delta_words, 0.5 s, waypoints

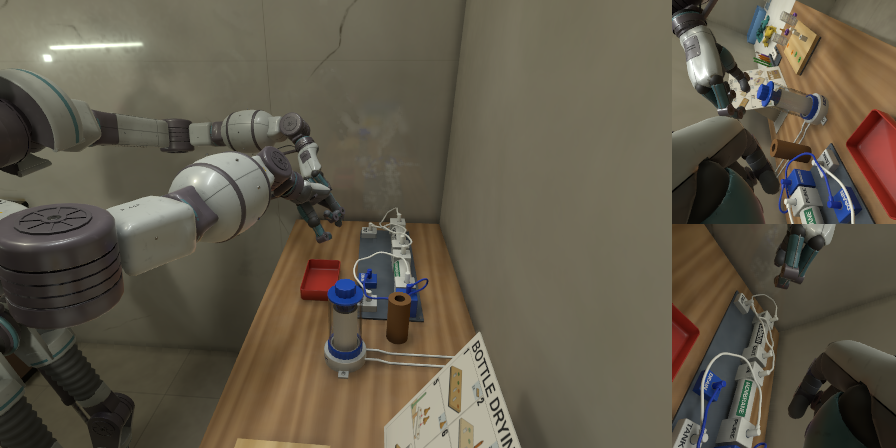R -4 448 874, 54 83 -15, 37 -7 93, 30, tips 24 23 135, 24 93 137, 9 54 93. L -25 463 1157, 57 82 -3, -2 4 100, 31, tips 24 -23 135, 24 -93 136, 9 -54 93. Base. Camera 724, 0 44 90, 100 1 0

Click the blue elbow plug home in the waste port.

done
